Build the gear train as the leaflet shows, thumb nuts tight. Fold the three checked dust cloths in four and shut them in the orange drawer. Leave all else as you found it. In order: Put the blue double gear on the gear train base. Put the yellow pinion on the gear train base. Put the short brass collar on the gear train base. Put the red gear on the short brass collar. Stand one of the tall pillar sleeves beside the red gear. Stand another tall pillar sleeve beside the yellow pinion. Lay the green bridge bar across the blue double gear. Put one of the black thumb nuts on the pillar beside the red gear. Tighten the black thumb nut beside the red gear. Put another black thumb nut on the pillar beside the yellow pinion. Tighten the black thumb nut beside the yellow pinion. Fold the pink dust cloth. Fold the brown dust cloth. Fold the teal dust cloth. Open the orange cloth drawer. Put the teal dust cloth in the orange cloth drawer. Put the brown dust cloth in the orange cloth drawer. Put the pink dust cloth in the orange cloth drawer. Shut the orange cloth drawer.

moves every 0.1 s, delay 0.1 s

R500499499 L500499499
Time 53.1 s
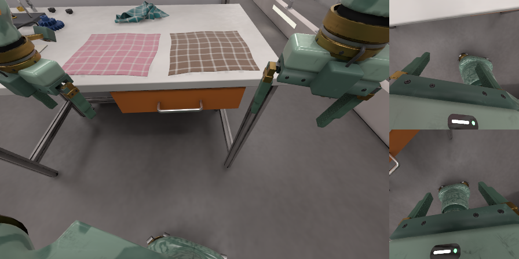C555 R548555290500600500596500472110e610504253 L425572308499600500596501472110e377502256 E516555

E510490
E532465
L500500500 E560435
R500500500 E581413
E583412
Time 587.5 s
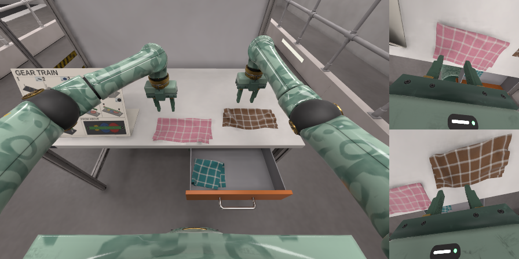C552 R560609373501600500600499500050e576564302 L473612357500600500600500499050e430558302 E500552

B503465500
B501477500
hold
hold
hold
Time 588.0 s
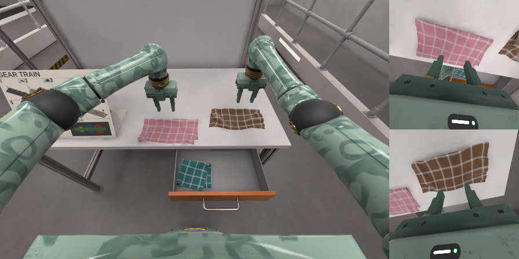C552 R559610373500600500600500500050e573564302 L473612357500600500600500500050e426558302 E500552

hold
hold
hold
hold
hold
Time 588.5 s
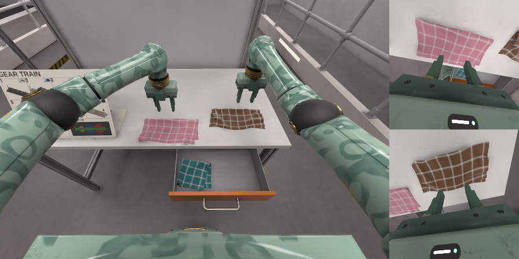C552 R560609373500600500600500500050e573564302 L473612357500600500600500499050e427558302 E500552

hold
hold
R500504499e498507500 L500504499e499504501
R500513500e497519501 L500513500e498512503
R499523500e497530502 L500522500e497520504
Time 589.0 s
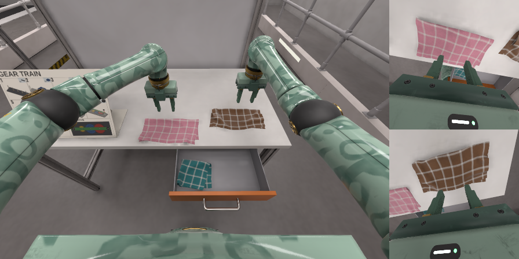C552 R560610372500600500600500500050e572566302 L473612357500600500600500499050e426559302 E500552

R500527500e497534502 L500527500e496523504
R500524500e497531502 L500524500e496520504
R500519499500500500500e498528502 L500519499500500500500e496517505
R500516499e498528502 L500516499e495516505
R500514499e496529502 L499514499e493514506
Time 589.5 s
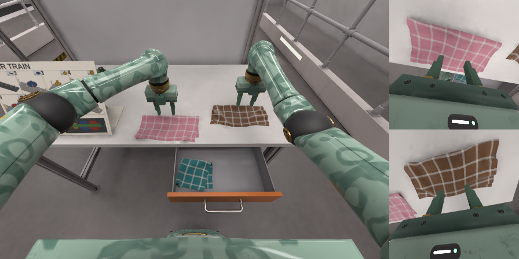C552 R560612369500600500600500500050e571572298 L473614353500600500600500499050e424559301 E500552

Re495522502 Le494507505
R500499500 L500499499
hold
hold
hold
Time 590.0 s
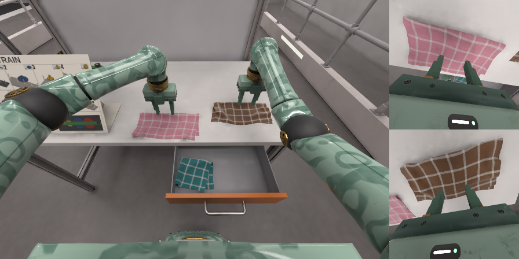C552 R560609367500600500600500500050e570572297 L473611352500600500600500499050e422555300 E500552

R499513502 L500513499
R498524504 L500525497
R498529506 L500530496
R498526506501500500500 L500527496
R499517503 L500517497
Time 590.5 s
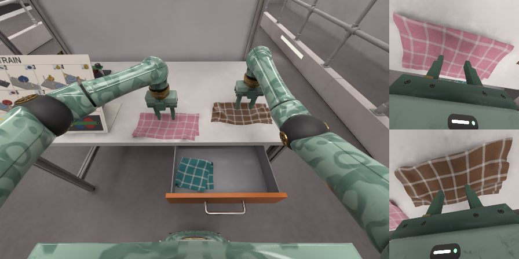C552 R559619369500600499600500500050e569571298 L473621350500600500600500499050e423561298 E500552

hold
R500500500
hold
L500500500
hold
hold
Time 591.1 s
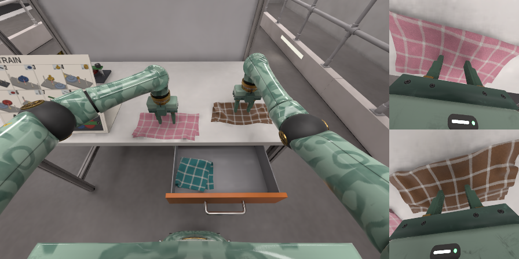C552 R559622370500600500600500500050e569571298 L473624350500600500600500499050e423562298 E500552

R500502500 L501502499
R499504500 L501504499
R499505499 L500506499
R500505499 L500506500
R500505499 L500505500
